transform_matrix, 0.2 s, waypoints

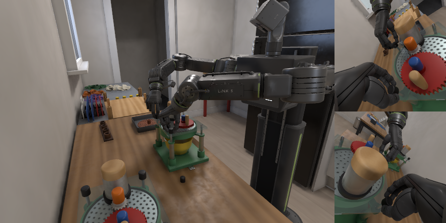R 552 -213 174, 4 6 -100, 67 74 7, 16, tips 13 25 104, 20 53 105, 5 54 105, -8 36 47, -18 35 43. L 581 -47 173, 0 -1 -100, -34 94 -1, 16, tips 12 -25 104, 20 -53 106, 6 -53 105, -8 -36 47, -18 -35 43. Base. Camera 917 503 480, -48 -81 -34, -85 52 -5
right matrix: -0.742 0.669 0.043 0.552 0.670 0.740 0.058 -0.213 0.007 0.072 -0.997 0.174; gripper: 0.016; thumb: 0.013 0.025 0.104; index: 0.020 0.053 0.105; middle: 0.005 0.054 0.105; ring: -0.008 0.036 0.047; little: -0.018 0.035 0.043
left matrix: -0.940 -0.341 0.001 0.581 -0.341 0.940 -0.006 -0.047 0.001 -0.006 -1.000 0.173; gripper: 0.016; thumb: 0.012 -0.025 0.104; index: 0.020 -0.053 0.106; middle: 0.006 -0.053 0.105; ring: -0.008 -0.036 0.047; little: -0.018 -0.035 0.043
base: 0.000 0.000 0.000

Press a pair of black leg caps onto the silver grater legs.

right matrix: -0.742 0.669 0.043 0.552 0.670 0.740 0.058 -0.213 0.007 0.071 -0.997 0.173; gripper: 0.021; thumb: 0.013 0.022 0.104; index: 0.020 0.057 0.105; middle: 0.005 0.058 0.105; ring: -0.009 0.035 0.048; little: -0.018 0.034 0.043
left matrix: -0.940 -0.341 0.001 0.581 -0.341 0.940 -0.006 -0.047 0.001 -0.006 -1.000 0.172; gripper: 0.023; thumb: 0.012 -0.021 0.104; index: 0.020 -0.058 0.106; middle: 0.006 -0.058 0.105; ring: -0.009 -0.036 0.047; little: -0.018 -0.035 0.044
